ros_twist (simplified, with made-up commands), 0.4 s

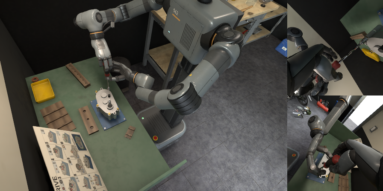R 468 -114 1152, 0 -1 -100, 12 99 -1, 32, tips 17 23 123, 26 72 124, 6 71 125, -13 40 66. L 468 -112 1084, 94 -35 -1, 35 93 14, 52, tips 17 -12 123, 27 -81 125, 6 -81 124, -16 -81 121. Base. Camera 682 495 1807, -36 -45 -82, -86 50 10

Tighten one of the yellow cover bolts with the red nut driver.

right_twist: {linear: {x: 0.000, y: 0.001, z: 0.002}, angular: {x: 0.02, y: 0.01, z: 2.10}}
right_gripper: {position: 0.032}
right_thumb: {thumb_x: 0.000, thumb_y: 0.000, thumb_z: 0.000}
right_index: {index_x: 0.000, index_y: 0.000, index_z: 0.000}
right_middle: {middle_x: 0.000, middle_y: 0.000, middle_z: 0.000}
right_ring: {ring_x: 0.000, ring_y: 0.000, ring_z: 0.000}
left_twist: {linear: {x: 0.000, y: 0.000, z: 0.000}, angular: {x: 0.00, y: 0.00, z: 0.00}}
left_gripper: {position: 0.052}
left_thumb: {thumb_x: 0.000, thumb_y: 0.000, thumb_z: 0.000}
left_index: {index_x: 0.000, index_y: 0.000, index_z: 0.000}
left_middle: {middle_x: 0.000, middle_y: 0.000, middle_z: 0.000}
left_ring: {ring_x: 0.000, ring_y: 0.000, ring_z: 0.000}
cmd_vel: {linear: {x: 0.000, y: 0.000}, angular: {z: 0.000}}
